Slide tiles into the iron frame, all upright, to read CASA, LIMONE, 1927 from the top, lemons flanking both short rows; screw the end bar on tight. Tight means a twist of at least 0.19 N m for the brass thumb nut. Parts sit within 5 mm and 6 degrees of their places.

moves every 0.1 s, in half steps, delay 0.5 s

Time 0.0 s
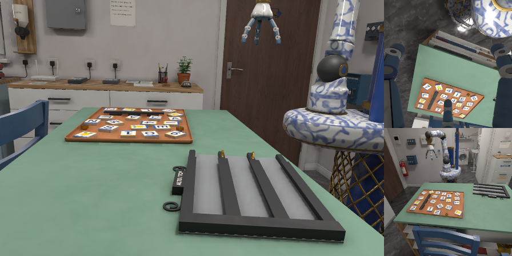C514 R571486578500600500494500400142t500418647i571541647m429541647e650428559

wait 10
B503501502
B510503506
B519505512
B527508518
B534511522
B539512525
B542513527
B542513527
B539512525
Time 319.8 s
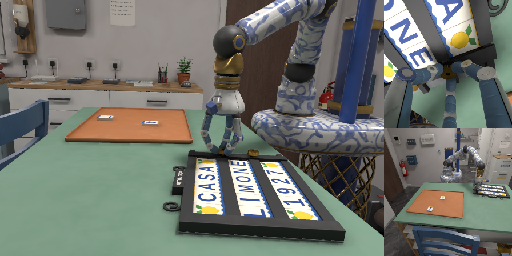C514 R521558424500600500445500584018t500483645i516505644m490513644e584464466

hold
R498498500500510500500t501524486i465491476m520470478
R498498498500520500500
hold
Rt501524486i465492476m520469477
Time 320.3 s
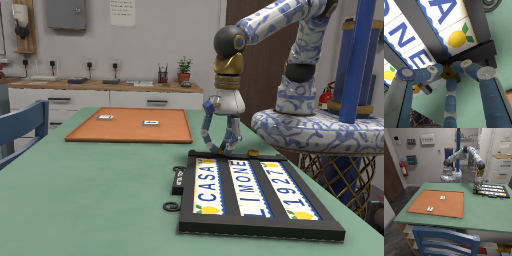C514 R521558424500600500450500587018t500483645i517505644m490513644e585464465

hold
hold
R498498498500500500500t501513494i482493490m515485489
R498496498500496500500t500501500i501498500m501500500
R498496498500494502500t500499500i502499500m500501500
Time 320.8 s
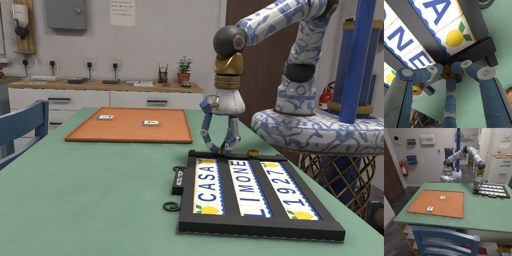C514 R521558424500600500457500590018t500483645i516505644m490512644e585465465

R498494500500492502500t500499500i502499500m499501500
R498490500500494500500t500498499i502500499m499500499
R500484500500496500500t500498499i502501500m498500499
R500478500t500491500i507505501m489503500
R502472502500498500500t500496501i504504501m492500501
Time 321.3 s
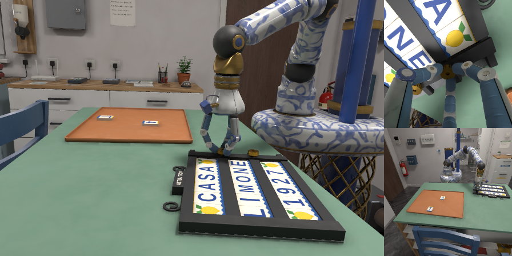C514 R521557424501600500456500590019t500482645i516507645m489512645e585465465

R512458512t500492502i508507502m489502502
R526446526t500489501i510508501m488504501
R539440541t500488501i511508501m488505501e541450535
R547440551t500491500e549444545
R553440555m495502500
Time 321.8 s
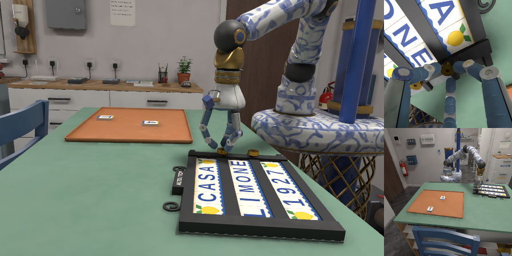C514 R521554424500600500451500587027t500477645i519508645m485514645e585463466

R553442557
R553442557
R553444555
R543460545
R531478533
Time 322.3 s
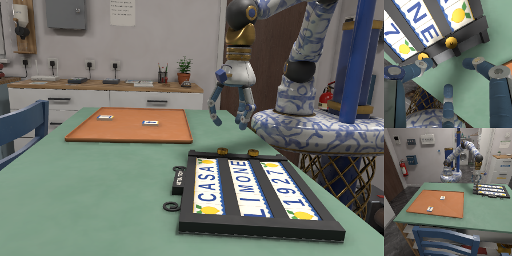C514 R529540433499600499451500587058t500463647i532518647m469519646e594451475

R516492516
R504498506
hold
hold
hold
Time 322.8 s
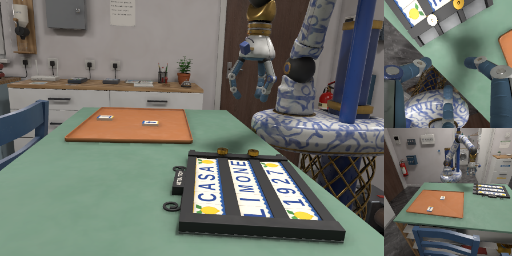C514 R542525447499600499451501587062t500461647i533519647m467520646e603436495

hold
hold
hold
hold
hold
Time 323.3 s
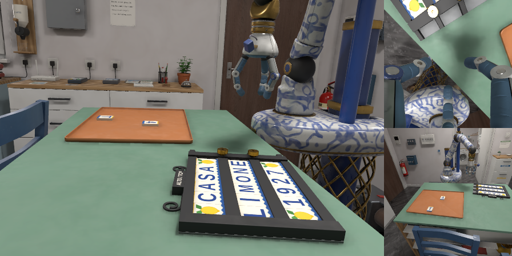C514 R544524449500600500451500587062t500461647i534519647m467520646e604434498

hold
hold
hold
hold
hold
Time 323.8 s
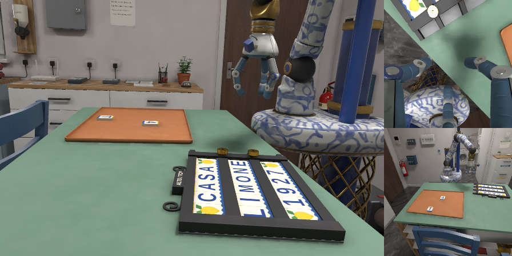C514 R544524449500600500451500587062t500461647i534519647m467520646e604435498

done
